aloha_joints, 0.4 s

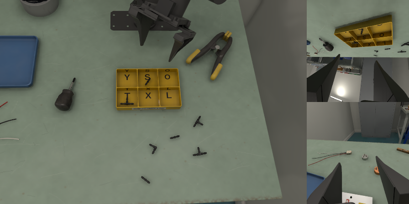R joints -62 -32 175 6 13 118, 276 -335 116, 92 35 -19, 37 -93 6, 75. L joints -36 -42 140 64 49 -64, 228 319 104, 58 -40 -71, 58 82 1, 75. Camera 569 255 612, -38 9 -92, 5 100 7
[-0.620, -0.737, 2.443, 1.111, 0.852, -1.114, 1.00, -1.085, -0.558, 3.052, 0.111, 0.228, 2.054, 1.00]

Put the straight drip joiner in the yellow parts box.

done
